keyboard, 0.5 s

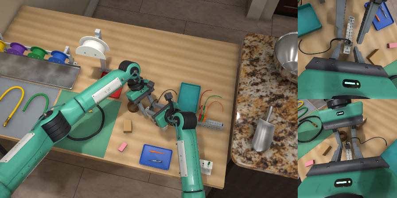R 36 1189 668, -54 61 58, 74 0 68, 38. L 15 1228 688, 39 82 -42, -74 0 -67, 42. Camera 1269, 1 86 52, 100 -1 0

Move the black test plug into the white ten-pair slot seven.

R> a8 f14 w9 x7 L> d7 f16 s5 k6 l6 x8
